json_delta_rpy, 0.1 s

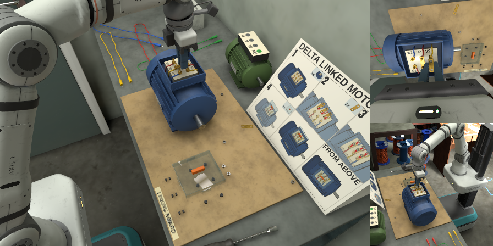R 587 273 256, 0 1 -100, -1 -100 -1, 12. Base. Camera 374 -309 754, 21 59 -78, 92 -39 -5

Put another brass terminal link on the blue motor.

{"arm": {"position": {"x": 0.1, "y": 0.0, "z": -1.7}, "grip": 0.00}}
